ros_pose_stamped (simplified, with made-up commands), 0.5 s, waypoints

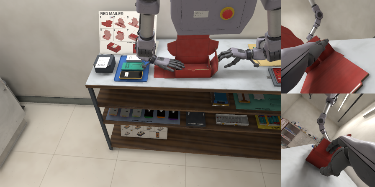R 296 -173 77, -1 74 -67, -2 67 74, 58, tips 15 11 124, 24 83 125, 5 83 126, -11 40 66, -27 37 60. L 288 147 -9, -14 -47 -87, 20 85 -49, 29, tips 56 -104 74, 30 -143 97, 5 -153 102, -20 -144 98, -44 -121 86. Base. Camera -861 133 987, 69 14 -71, 10 -99 -9
right_pose: {position: {x: 0.2962, y: -0.1728, z: 0.0766}, orientation: {x: -0.010, y: 0.914, z: 0.406, w: 0.001}}
right_gripper: {position: 0.0575}
right_thumb: {thumb_x: 0.0150, thumb_y: 0.0106, thumb_z: 0.1243}
right_index: {index_x: 0.0238, index_y: 0.0829, index_z: 0.1252}
right_middle: {middle_x: 0.0050, middle_y: 0.0833, middle_z: 0.1258}
right_ring: {ring_x: -0.0113, ring_y: 0.0400, ring_z: 0.0664}
right_little: {little_x: -0.0270, little_y: 0.0374, little_z: 0.0598}
left_pose: {position: {x: 0.2881, y: 0.1471, z: -0.0090}, orientation: {x: -0.117, y: -0.961, z: 0.248, w: 0.041}}
left_gripper: {position: 0.0293}
left_thumb: {thumb_x: 0.0558, thumb_y: -0.1040, thumb_z: 0.0741}
left_index: {index_x: 0.0303, index_y: -0.1433, index_z: 0.0966}
left_middle: {middle_x: 0.0050, middle_y: -0.1534, middle_z: 0.1021}
left_ring: {ring_x: -0.0201, ring_y: -0.1444, ring_z: 0.0975}
left_little: {little_x: -0.0440, little_y: -0.1208, little_z: 0.0863}
base: {forward: 0.0000, left: 0.0000, turn_left: 0.000}

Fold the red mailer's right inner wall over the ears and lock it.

right_pose: {position: {x: 0.2939, y: -0.1060, z: 0.0766}, orientation: {x: -0.009, y: 0.919, z: 0.393, w: 0.000}}
right_gripper: {position: 0.0175}
right_thumb: {thumb_x: 0.0171, thumb_y: 0.0419, thumb_z: 0.1179}
right_index: {index_x: 0.0225, index_y: 0.0661, index_z: 0.1231}
right_middle: {middle_x: 0.0050, middle_y: 0.0666, middle_z: 0.1217}
right_ring: {ring_x: -0.0113, ring_y: 0.0400, ring_z: 0.0639}
right_little: {little_x: -0.0270, little_y: 0.0374, little_z: 0.0567}
left_pose: {position: {x: 0.2828, y: 0.1486, z: -0.0170}, orientation: {x: -0.108, y: -0.964, z: 0.237, w: 0.061}}
left_gripper: {position: 0.0280}
left_thumb: {thumb_x: 0.0559, thumb_y: -0.1046, thumb_z: 0.0744}
left_index: {index_x: 0.0303, index_y: -0.1408, index_z: 0.0991}
left_middle: {middle_x: 0.0050, middle_y: -0.1538, middle_z: 0.1019}
left_ring: {ring_x: -0.0205, ring_y: -0.1444, ring_z: 0.0974}
left_little: {little_x: -0.0419, little_y: -0.1134, little_z: 0.0936}
base: {forward: 0.0000, left: 0.0001, turn_left: 0.000}
